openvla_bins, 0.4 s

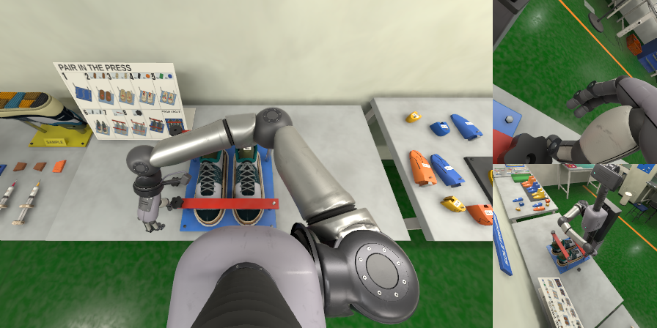R -244 152 492, 0 41 91, -29 88 -39, 38, tips 17 20 103, 20 70 105, 5 71 106, -9 34 55. Base. Head 0 66. Camera 1442, 0 -41 -91

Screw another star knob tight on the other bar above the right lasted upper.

158 127 129 128 122 115 174 124 123 128 128 128 128 128 128 128 128 128 128 128 128 128 128 128
